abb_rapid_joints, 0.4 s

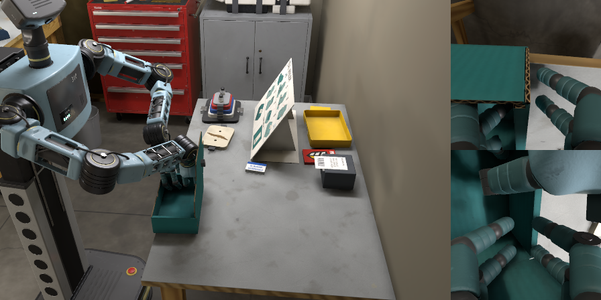R joints 73 12 -97 75 95 -51 -44, 467 95 874, -5 48 -87, -18 86 48, 18, tips 18 -20 131, 19 14 131, -19 13 130, -19 -20 131. L joints 55 37 -91 113 42 -82 2, 395 102 824, 23 4 -97, -19 98 0, 22, tips 18 19 130, 19 -19 130, -19 -19 130, -19 19 130. Torso joints 746. Base. Camera 824 -1050 1826, -17 80 -58, 98 20 -1
T_ROB_R: MoveAbsJ [73.0,12.2,-97.3,74.9,94.8,-51.4,-44.1], vmax, fine, tool0;
T_ROB_R: g_MoveTo 18.1;
T_ROB_R: Set_thumb [18.4,-20.1,130.8];
T_ROB_R: Set_index [18.6,14.1,130.5];
T_ROB_R: Set_middle [-18.6,13.3,130.2];
T_ROB_R: Set_ring [-18.6,-19.5,131.0];
T_ROB_L: MoveAbsJ [55.1,37.3,-90.7,113.4,41.9,-81.7,1.6], vmax, fine, tool0;
T_ROB_L: g_MoveTo 21.8;
T_ROB_L: Set_thumb [18.1,18.9,129.6];
T_ROB_L: Set_index [18.6,-19.0,129.8];
T_ROB_L: Set_middle [-18.6,-19.3,130.1];
T_ROB_L: Set_ring [-18.6,19.4,130.4];
Set_torso [745.9];
Set_base [0.0,0.0,0.0];

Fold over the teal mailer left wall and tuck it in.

T_ROB_R: MoveAbsJ [80.8,20.0,-98.9,85.0,93.0,-61.2,-38.4], vmax, fine, tool0;
T_ROB_R: g_MoveTo 20.7;
T_ROB_R: Set_thumb [18.4,-20.8,130.7];
T_ROB_R: Set_index [18.6,18.7,130.9];
T_ROB_R: Set_middle [-18.6,20.5,131.2];
T_ROB_R: Set_ring [-18.6,-20.7,130.9];
T_ROB_L: MoveAbsJ [55.0,37.4,-90.8,113.7,41.5,-81.7,1.9], vmax, fine, tool0;
T_ROB_L: g_MoveTo 25.3;
T_ROB_L: Set_thumb [18.1,21.0,130.6];
T_ROB_L: Set_index [18.6,-21.0,130.8];
T_ROB_L: Set_middle [-18.6,-21.5,131.1];
T_ROB_L: Set_ring [-18.6,21.4,130.4];
Set_torso [747.0];
Set_base [0.0,-0.1,0.0];
